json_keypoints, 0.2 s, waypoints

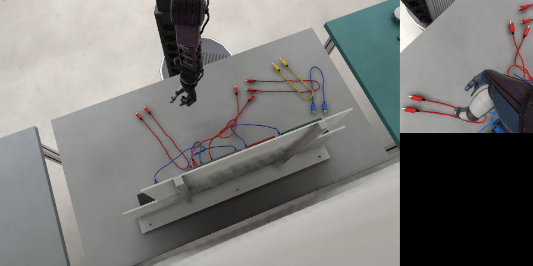R 18 -555 949, -61 -54 -58, 60 17 -78, 26, tips 13 13 104, 13 66 105, 6 37 62, -8 34 56, -18 33 50. Base. Camera 197 -1011 2058, -6 30 -95, 99 15 -2
{"arm": {"points": [90.5, -490.1, 1019.1, 3.9, -558.9, 967.3, 31.2, -551.0, 931.3], "thumb": [12.9, 12.9, 104.0], "index": [13.0, 65.9, 105.2], "middle": [5.6, 36.9, 62.3], "ring": [-8.4, 33.7, 55.5], "little": [-17.6, 32.5, 49.9]}, "base": [0.0, 0.0, 0.000]}

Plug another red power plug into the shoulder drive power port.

{"arm": {"points": [109.3, -501.3, 1035.9, 22.6, -552.1, 966.1, 55.1, -540.0, 933.3], "thumb": [13.0, 11.5, 104.0], "index": [13.0, 66.8, 105.1], "middle": [5.6, 37.0, 61.7], "ring": [-8.4, 33.6, 54.7], "little": [-17.6, 32.6, 49.7]}}
